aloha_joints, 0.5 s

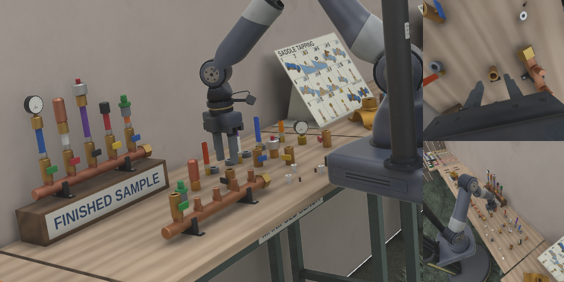R joints -35 43 92 1 45 125, 423 256 86, -1 0 -100, -100 0 1, 47. Torso joints 507. Base. Camera -971 1297 562, 79 -57 -24, -60 -79 -13
[-0.610, 0.755, 1.600, 0.009, 0.791, 2.178, 0.43, 0.507, 0.000, 0.000, 0.000]

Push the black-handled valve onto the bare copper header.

[-0.609, 0.772, 1.602, -0.003, 0.772, 2.208, 0.43, 0.507, 0.000, 0.000, 0.000]
